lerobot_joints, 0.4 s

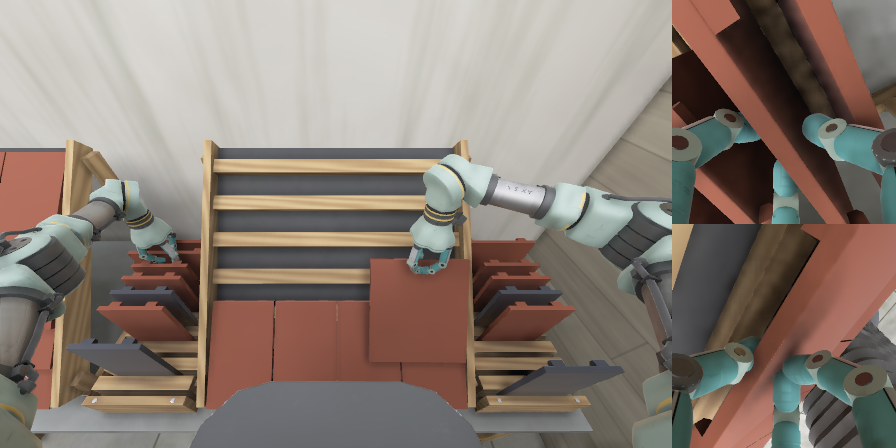R joints 86 42 -89 103 -124 112 24, 476 -211 1061, -10 1 -99, -99 0 10, 9, tips 0 -22 149, 3 6 144, -6 5 142. L joints 75 44 -82 35 -121 92 -37, 594 522 960, 4 0 -100, 100 -1 4, 28, tips 0 22 146, 20 -10 147, -19 -9 146. Torso joints 498. Base. Head 0 42. Camera 112 0 1539, 74 0 -67, 0 -100 0
{"right_j1.pos": 86.3, "right_j2.pos": 42.3, "right_j3.pos": -88.9, "right_j4.pos": 102.7, "right_j5.pos": -124.3, "right_j6.pos": 111.8, "right_j7.pos": 24.0, "right_grip.pos": 6, "right_thumb_x.pos": 0.0, "right_thumb_y.pos": -21.9, "right_thumb_z.pos": 148.5, "right_index_x.pos": 3.2, "right_index_y.pos": 6.3, "right_index_z.pos": 143.6, "right_middle_x.pos": -5.9, "right_middle_y.pos": 5.4, "right_middle_z.pos": 141.9, "left_j1.pos": 74.9, "left_j2.pos": 44.1, "left_j3.pos": -82.3, "left_j4.pos": 35.4, "left_j5.pos": -120.9, "left_j6.pos": 92.2, "left_j7.pos": -37.0, "left_grip.pos": 20, "left_thumb_x.pos": 0.0, "left_thumb_y.pos": 22.4, "left_thumb_z.pos": 146.5, "left_index_x.pos": 19.7, "left_index_y.pos": -9.9, "left_index_z.pos": 146.6, "left_middle_x.pos": -19.2, "left_middle_y.pos": -9.2, "left_middle_z.pos": 146.3, "t1.pos": 497.8, "forward.pos": 0.0, "left.pos": 0.0, "turn_left.pos": 0.0, "pan.pos": 0.1, "tilt.pos": 42.1}

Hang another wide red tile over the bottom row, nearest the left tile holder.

{"right_j1.pos": 83.2, "right_j2.pos": 42.8, "right_j3.pos": -88.3, "right_j4.pos": 104.2, "right_j5.pos": -130.3, "right_j6.pos": 105.5, "right_j7.pos": 28.1, "right_grip.pos": 16, "right_thumb_x.pos": 0.0, "right_thumb_y.pos": 10.7, "right_thumb_z.pos": 128.4, "right_index_x.pos": -23.0, "right_index_y.pos": -13.1, "right_index_z.pos": 118.9, "right_middle_x.pos": 18.5, "right_middle_y.pos": -10.4, "right_middle_z.pos": 121.3, "left_j1.pos": 74.6, "left_j2.pos": 44.6, "left_j3.pos": -82.2, "left_j4.pos": 36.2, "left_j5.pos": -120.9, "left_j6.pos": 91.9, "left_j7.pos": -36.5, "left_grip.pos": 23, "left_thumb_x.pos": 0.0, "left_thumb_y.pos": 21.9, "left_thumb_z.pos": 146.6, "left_index_x.pos": 19.8, "left_index_y.pos": -13.9, "left_index_z.pos": 146.7, "left_middle_x.pos": -21.2, "left_middle_y.pos": -15.2, "left_middle_z.pos": 147.3, "t1.pos": 497.8, "forward.pos": 0.1, "left.pos": 0.0, "turn_left.pos": 0.0, "pan.pos": 0.2, "tilt.pos": 42.1}
